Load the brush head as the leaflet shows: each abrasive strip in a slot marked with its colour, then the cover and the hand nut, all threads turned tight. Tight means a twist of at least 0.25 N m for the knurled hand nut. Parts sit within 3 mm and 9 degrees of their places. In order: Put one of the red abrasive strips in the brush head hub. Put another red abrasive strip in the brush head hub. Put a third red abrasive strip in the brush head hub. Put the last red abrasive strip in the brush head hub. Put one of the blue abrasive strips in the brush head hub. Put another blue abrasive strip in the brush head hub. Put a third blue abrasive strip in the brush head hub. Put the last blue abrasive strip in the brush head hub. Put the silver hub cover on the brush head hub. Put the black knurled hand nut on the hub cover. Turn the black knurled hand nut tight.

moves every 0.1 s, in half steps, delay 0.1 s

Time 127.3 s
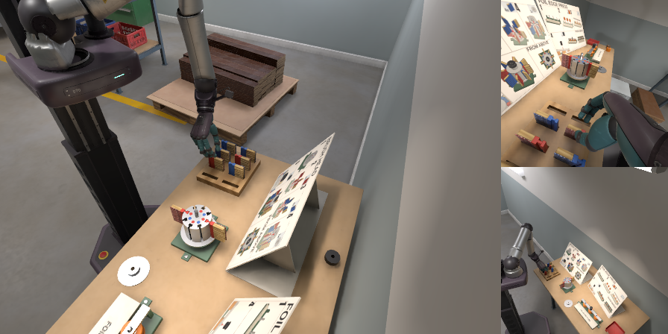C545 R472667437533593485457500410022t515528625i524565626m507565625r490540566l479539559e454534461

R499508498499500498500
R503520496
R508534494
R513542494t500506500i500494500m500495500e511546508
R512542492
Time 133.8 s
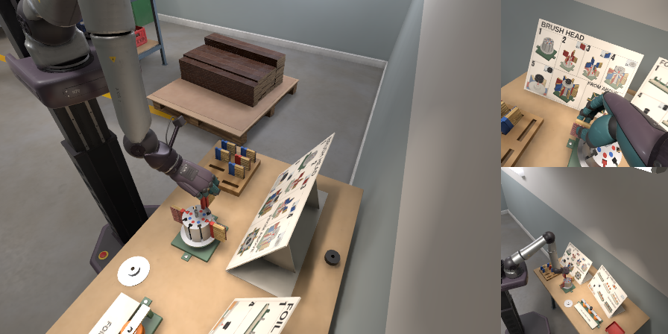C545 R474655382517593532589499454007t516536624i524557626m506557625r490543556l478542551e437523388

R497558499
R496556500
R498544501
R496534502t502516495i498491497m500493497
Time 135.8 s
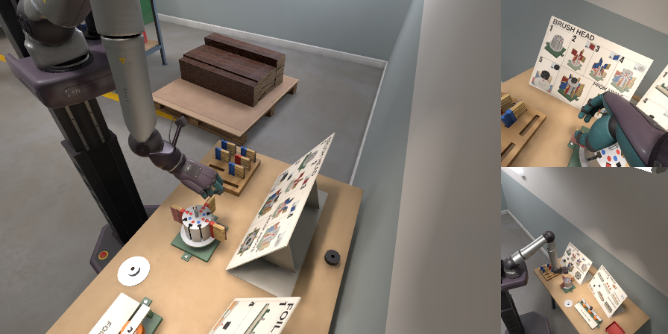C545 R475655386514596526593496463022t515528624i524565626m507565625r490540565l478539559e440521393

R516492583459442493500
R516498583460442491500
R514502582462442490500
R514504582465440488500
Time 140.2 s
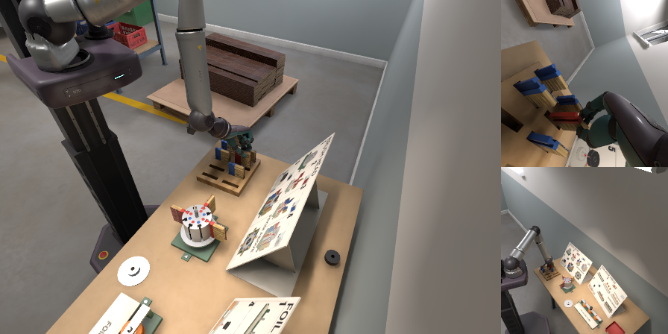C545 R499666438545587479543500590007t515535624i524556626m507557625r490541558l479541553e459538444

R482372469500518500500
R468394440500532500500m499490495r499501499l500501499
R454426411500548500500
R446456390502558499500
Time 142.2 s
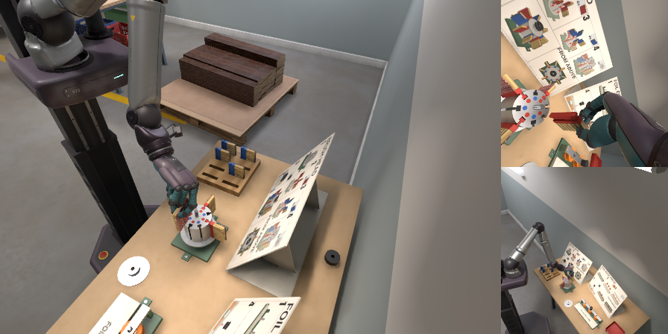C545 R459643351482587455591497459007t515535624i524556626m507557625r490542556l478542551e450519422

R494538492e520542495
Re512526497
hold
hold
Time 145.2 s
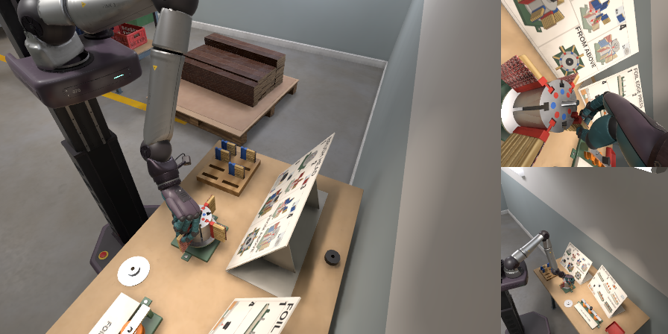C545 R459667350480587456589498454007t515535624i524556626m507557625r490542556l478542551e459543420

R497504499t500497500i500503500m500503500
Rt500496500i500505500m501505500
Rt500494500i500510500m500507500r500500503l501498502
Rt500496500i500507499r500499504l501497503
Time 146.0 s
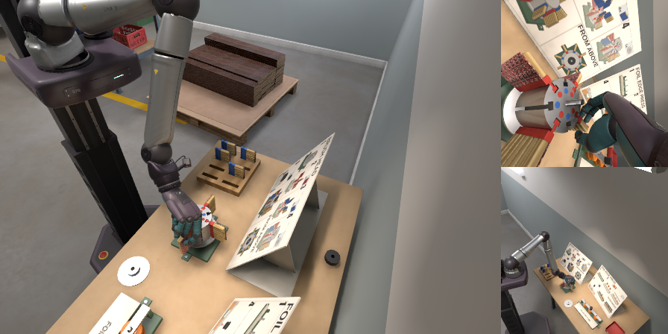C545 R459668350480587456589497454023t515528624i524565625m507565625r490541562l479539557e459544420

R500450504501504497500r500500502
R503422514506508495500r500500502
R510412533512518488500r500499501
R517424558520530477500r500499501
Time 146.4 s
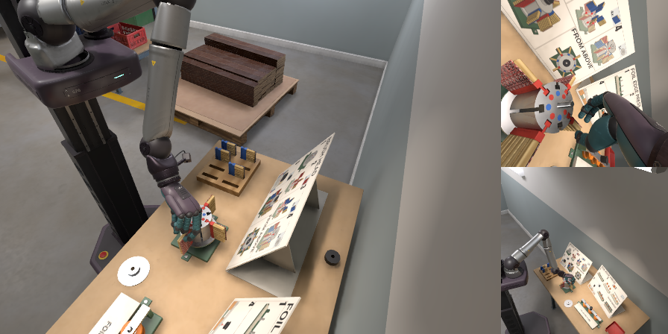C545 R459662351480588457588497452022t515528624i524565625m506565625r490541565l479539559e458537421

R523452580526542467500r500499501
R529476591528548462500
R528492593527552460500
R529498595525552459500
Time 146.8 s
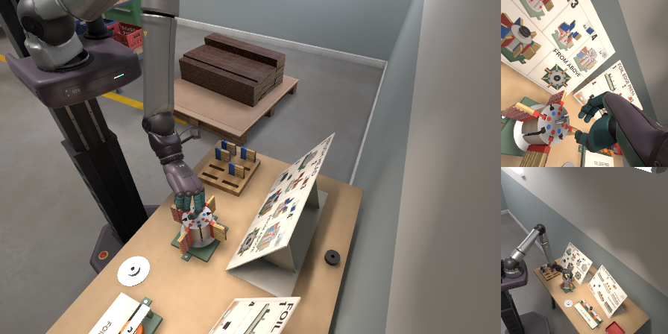C545 R463652363487595472575491435022t515528624i524565625m506565625r490540566l479539559e453523425

R530500597521554461500
R529500600518556460500
R529502604515558462500
R530502608513558463500
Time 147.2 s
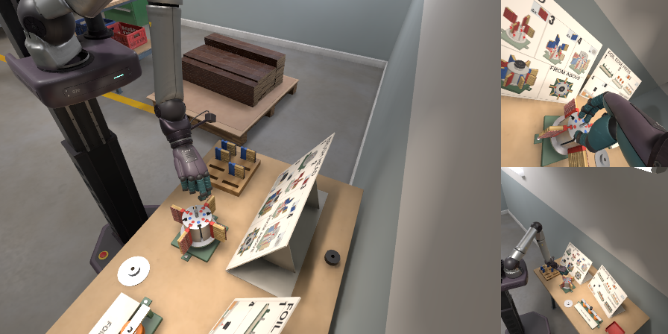C545 R470652382506599487545486412022t515528624i524565625m506565625r490540566l479539559e452521437

R532504611512560465500
R533502613511562468500
R535504617510564471500
R536504623512564474500
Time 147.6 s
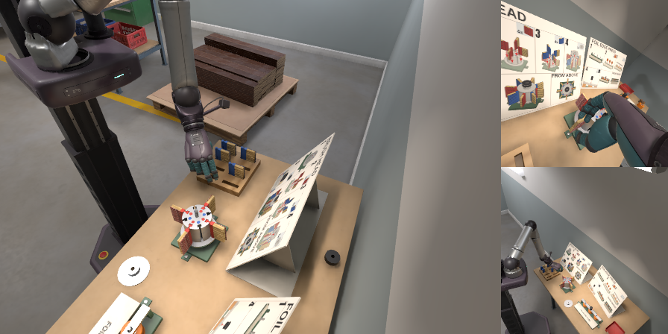C545 R476653400522597489510487401022t515528624i524565625m506565625r490540566l479539559e451521451

R538508624514564478500
R541514625514564478500
R543534606513556480500
R545562578508544485500e529572513
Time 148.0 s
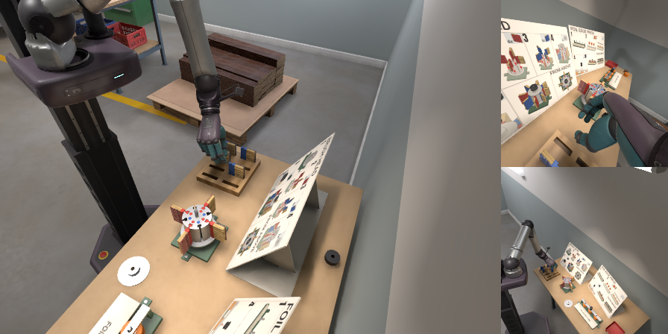C545 R483654418530594486477493403022t515528624i524565625m506565625r490540566l479539559e451522454

R539576543506528490500e530582512
R530568516
R517548503
hold
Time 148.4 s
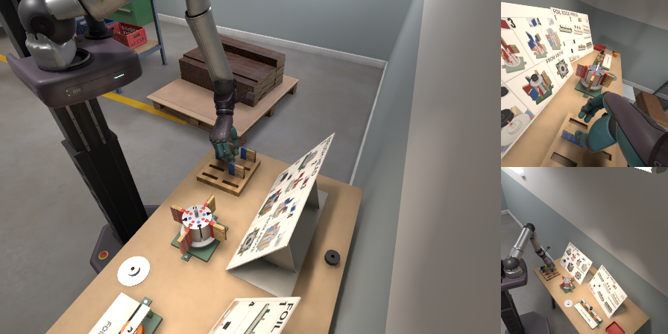C545 R490665428534593484457499410022t515528624i524565625m506565625r490540566l479539559e456536456

hold
hold
hold
R501508497
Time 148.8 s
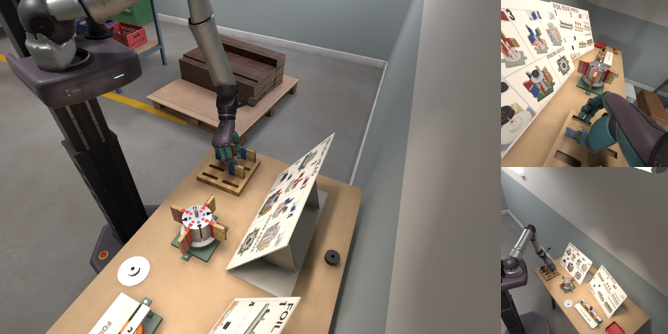C545 R491667428534593484457500410022t515528624i524565625m506565625r490540566l479539559e456537456

R503516496
R507530492
R510540493t500505500i500496500m500495500
R512540492
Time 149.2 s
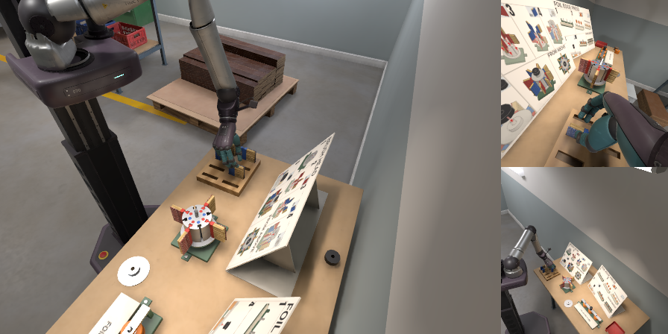C545 R492672427534593484457500410021t515529624i524564625m506565625r490540566l479539559e458541455

R508532494t500505500i500496500m500495500
R505518496t500504500i500496500m500495500
R501508497t500504500i500496500m500495500
Rt500504500i500496500m500495500
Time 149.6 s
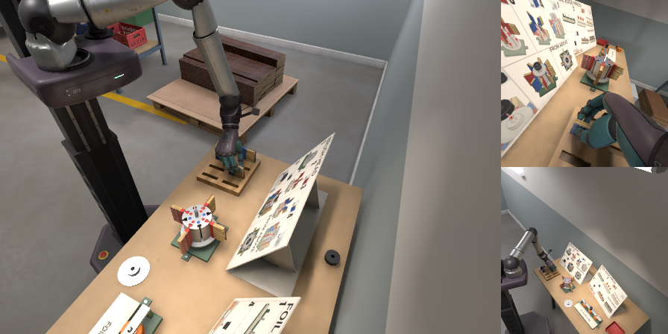C545 R494676426534593484457500409010t515534625i524559625m506558626r490540566l479539559e459546454

Rt500499500i500495500m500500499
Rt500506498i499499499m500497498
Rt501514495i498496498m499494497r500500498l500500498
Rt502523492i498493497m499490496r500500497l501500497
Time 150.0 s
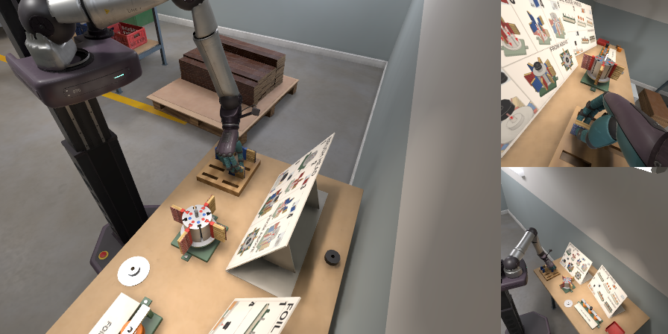C545 R494676426534593484458500409009t515534624i524558625m506557625r490540566l479539559e459546454

Rt502522492i498491497
Rm499489495r500500497l501501497
Rr500500497
R497490499l500500498
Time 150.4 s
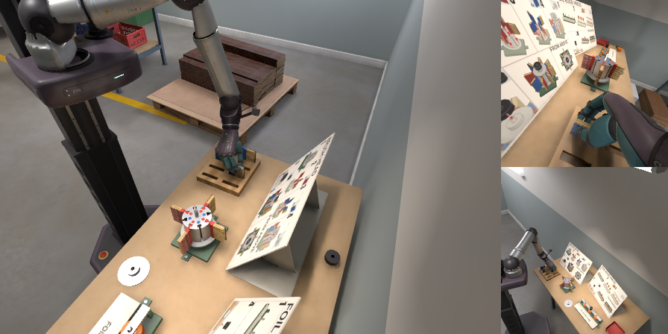C545 R494676426534593484458500409007t515536624i523558625m505557625r490540562l479540555e459546454

R496476500r500500497l500500498
R498446501
R498412501r500501497l500501498e481422494
R497386495e472400489
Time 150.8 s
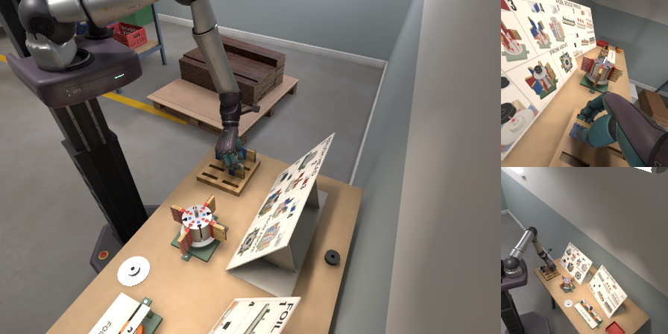C545 R494669426534593484458500409007t515536624i523558625m505557625r491540559l479540553e458540454

R492372484500494500500e463386483
R487380460500484500500i499490496r499501498l500501498e457390476
R482402426498470501500
R476432396497458499500
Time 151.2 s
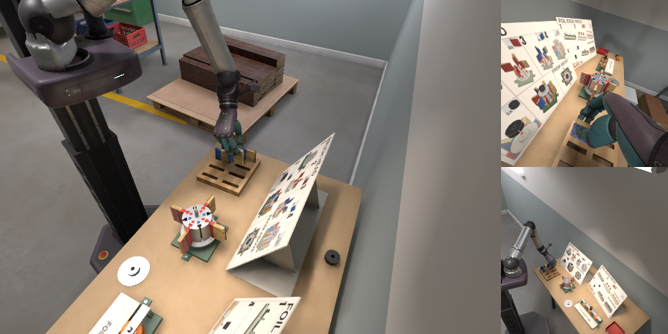C545 R493652422535593486462500407007t515536624i524558625m505557625r490541557l478541552e453525451

R470460375497450499500t501520492r500502499
R469478373497448499500e488478497
R467488383498452501500e497492486
R467492391499456503500e501488433
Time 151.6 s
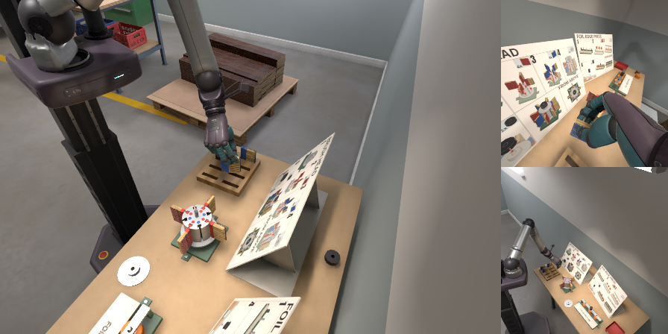C545 R490645403538592495489499401007t515536624i524557625m505557625r490543556l478541551e448515448

R467494391499456503500e495484362
R470494383498452501500e481482316
R473496386499452498500e469488313
R476502396499454498500e459498331
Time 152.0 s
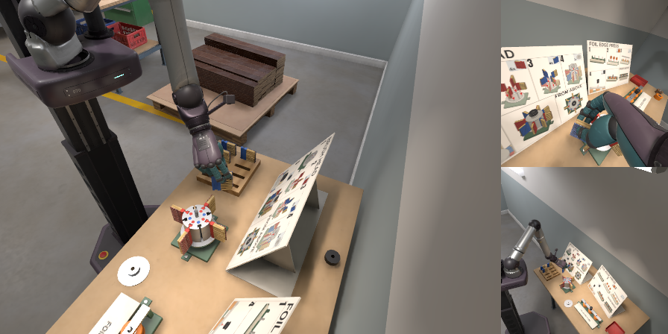C545 R485644384537593503515498401007t515536624i524557625m505557625r490543556l478541551e448513431

R480512423499464498500e468512371
R489524454
R495524480
R497518495
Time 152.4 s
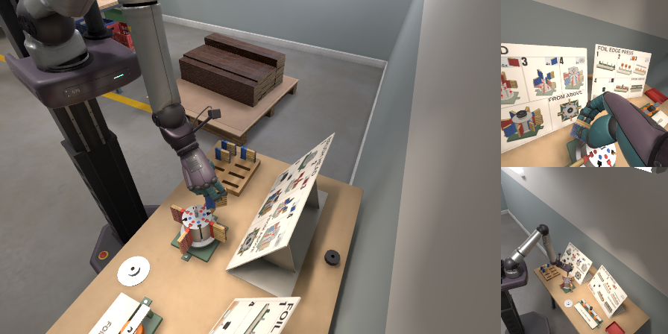C545 R483647372536593510533498406007t515536624i524557625m505557625r490543556l478541551e443515406

hold
hold
hold
hold
R498500501499498498500
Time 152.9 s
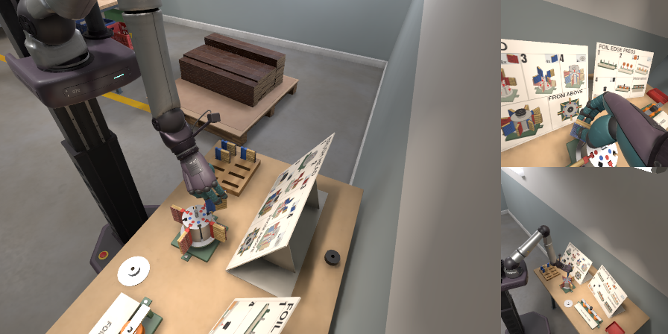C545 R483648372536593510533497406007t515536624i524557625m505557625r490543556l478541551e443516405

R500504500499496498500
R500510500
R500512500498496501500
R498512501
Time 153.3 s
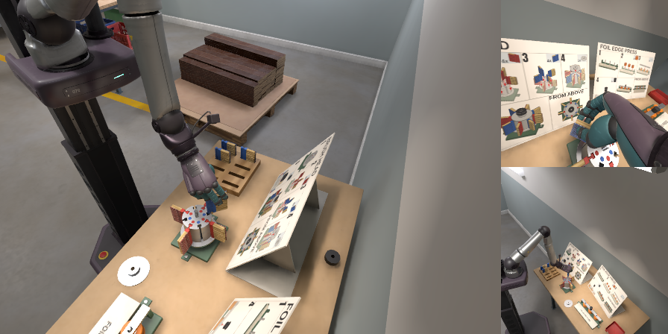C545 R483649372536593510535497406007t515536624i524557625m505557625r490543556l478541551e444517405

R498512501
R498514501
R497514499
hold
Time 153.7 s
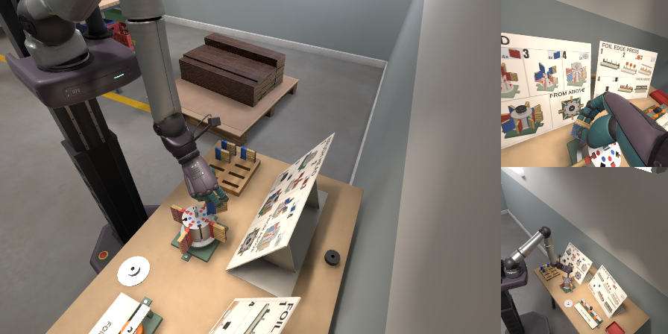C545 R483652372535593510536496407007t515536624i524557625m505557625r490543556l478541551e445519404

hold
hold
hold
R498510501
R498522501
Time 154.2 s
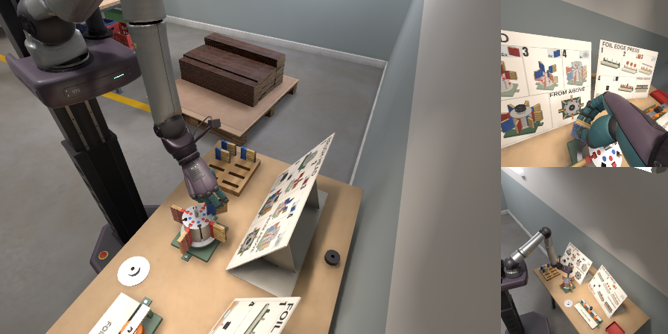C545 R483653372536593510536496407007t515536624i524557625m505557625r490543556l478541551e445520404

R498542501
R497554499
R496560500
R497556499
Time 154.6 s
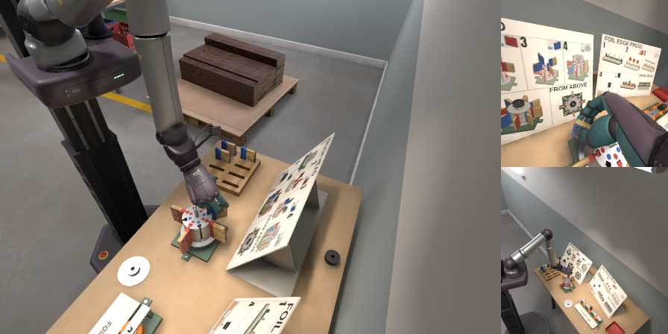C545 R483660372535593510536496407007t515536624i524557625m505557625r490543556l478541551e448526403

R496550502m500491496
R500540500t500516495i498493498m500493497
R498520501t500505499i499498499m500497499
R498508501t500499500i500501500m500501500
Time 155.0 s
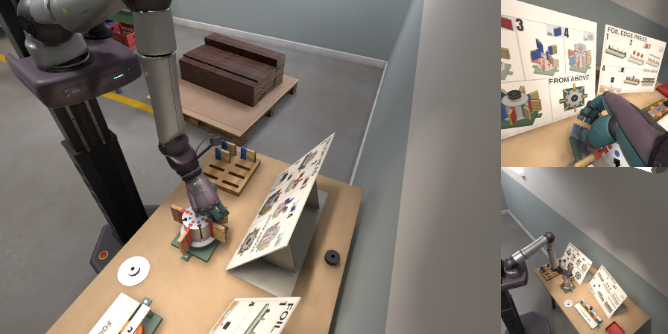C545 R483668372535593510536496407007t514535624i523557625m505557625r490543556l478541551e450534401

Rt501497500i501503500m500503500
Rt501495500i501505500m500505500
Rt501495500i500507500m500507500r500498504l500500503
Ri500504500r500499504l500499503
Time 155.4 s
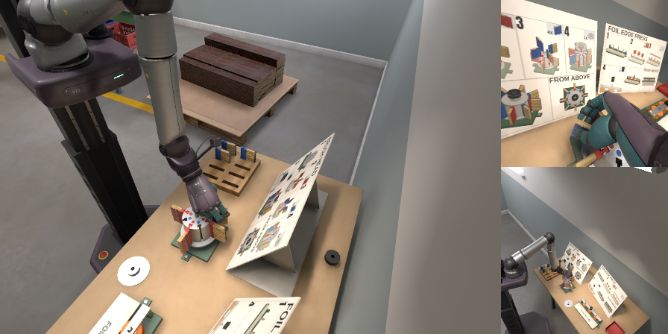C545 R483668372536593510536496407015t515531624i524561625m505561625r490543556l478541551e451535400

Rm501503500r500498507l501498506
Rl500499504
R496490500r500500504l500500503
R497474499r500500502l500500502
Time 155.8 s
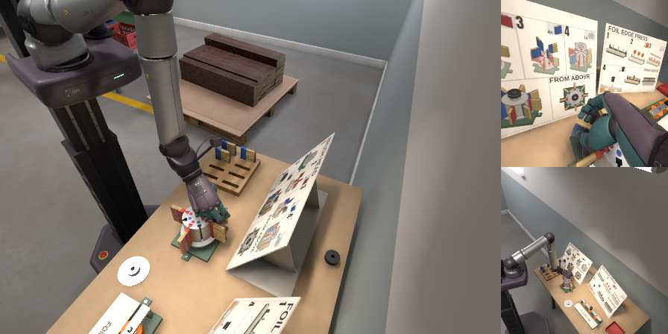C545 R483668372536593510536496407022t515528624i524564625m506565625r490541563l478540557e450535400

R496446506500502500500r500500502
R495416518500506500500i500501500
R490410547500514500500r500500502l500500501e490414574
R486428585502524499500r500499501e504430609
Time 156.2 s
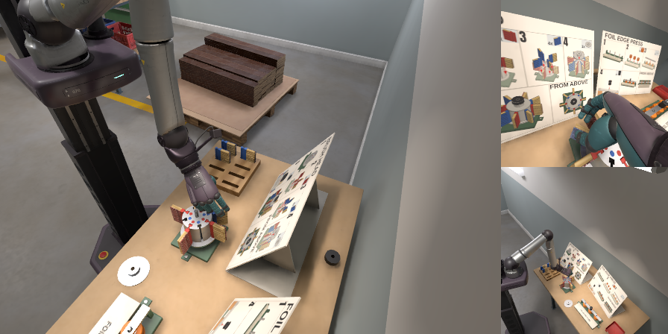C545 R483659374536593509534496406022t515528624i524565625m506565625r490541565l478540558e449529402

R481458616502534499500e518458633
R478482633502538499500e523480642
R477496640502542499500l501499501
R475502641503542501500
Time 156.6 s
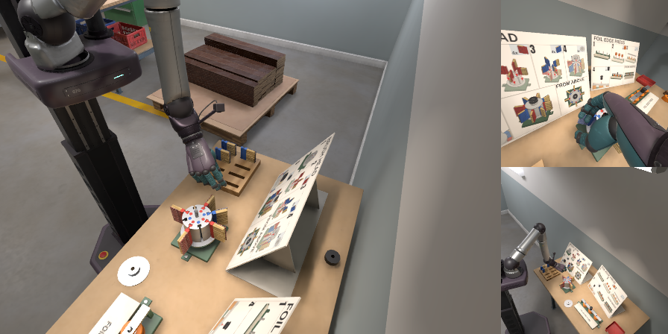C545 R481652392538593504516497401022t515528624i524565625m506565625r490540566l478540559e450519422

R476504643503542501500
R475504644503542501500
R475504644503542501500
R475506644503542501500
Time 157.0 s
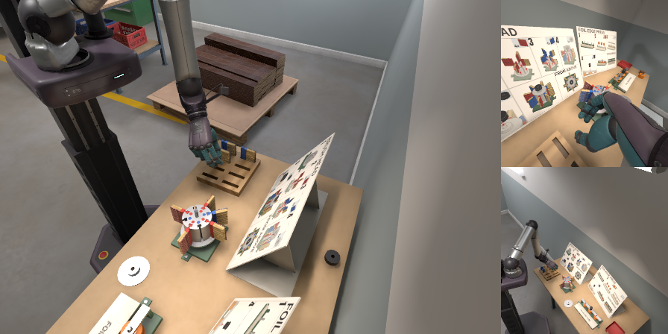C545 R477652417538592495490499401022t515528624i524565625m506565625r490540566l479539560e451519446

R476508643503542501500
R477510645503542501500
R486530627503540501500
R501560598501532502500
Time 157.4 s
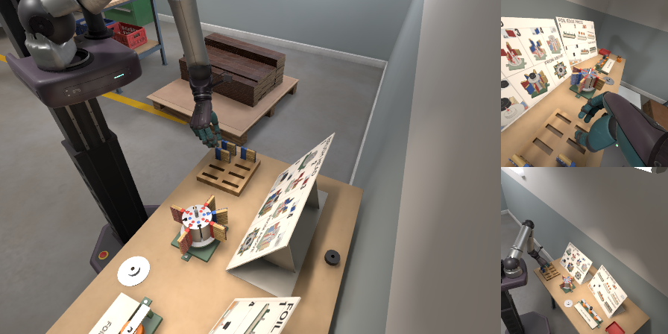C545 R474654438536592488469500405022t515528624i524565625m506565625r490540566l479539560e451521452

R514578560500522500500
R518574527500512500500
R514552506
R506528499
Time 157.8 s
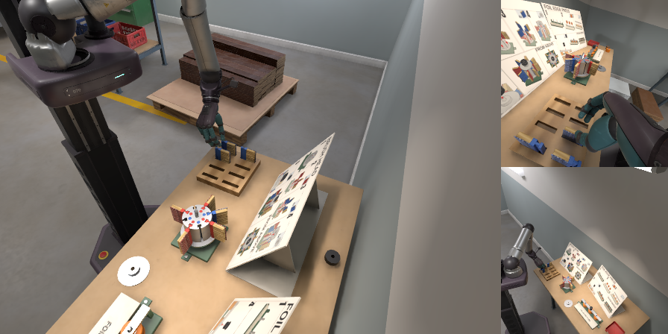C545 R476665448534593483457499410022t515528624i524565625m506565625r490540566l479539560e455534458

hold
hold
hold
R501506497
R505516496
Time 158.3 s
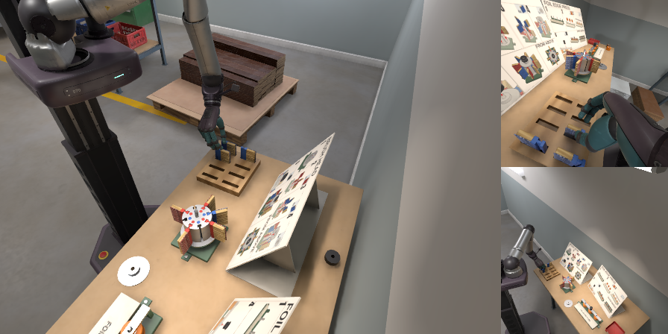C545 R476668447534593484457500410022t515528624i524565625m506565625r490540566l479539560e456538458

R510530493502500499500
R514540493t500505500i500497500m500495500
R513540494
R509532496t500505500i500496501m500495500
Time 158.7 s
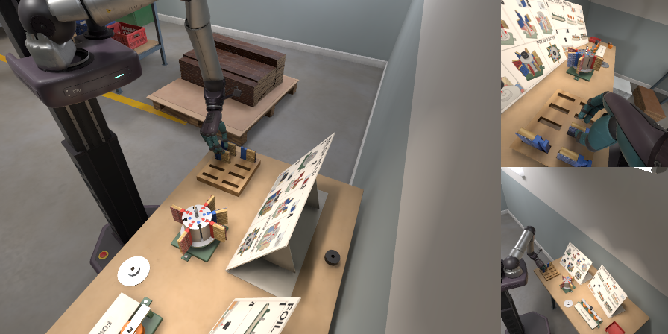C545 R479673446534593484457500410018t515530624i524564625m506563625r490540566l479539560e457542458

R505520497t500505500i500496501m500495500
Rt500504500i500496500m500495500
R499502498t500502500i500493500m500497500
Rt500499500i500493500m500500499
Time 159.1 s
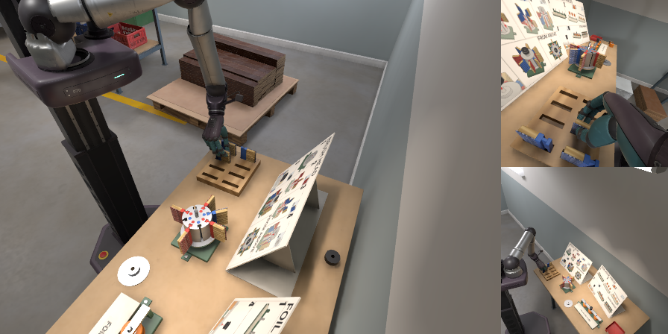C545 R480676446534593484457500410010t515534625i524559626m506558626r490540566l479539560e458546458

Rt500503499i499499499m500498499
Rt500512497i498497498m500495498r500501499l500501499
Rt501521493i498494497m499491497r500500497l500500497
Rt502524491i498490496m499489495l501500497
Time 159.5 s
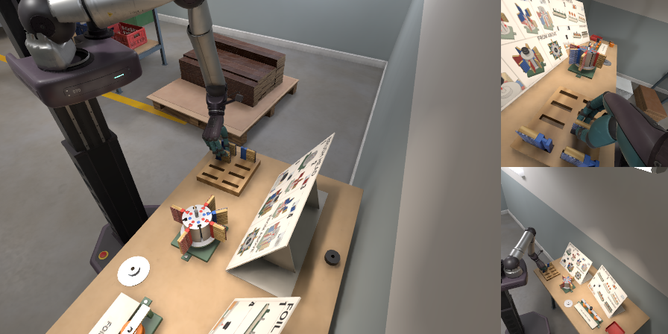C545 R480676446534593484457501410008t515535625i523558626m507557625r490540565l479539559e458546457

Rr500500497l501500497
Ri498489496m499488494r500500497l501501497
R497490499r500500497
R497476499r500500497l500500498
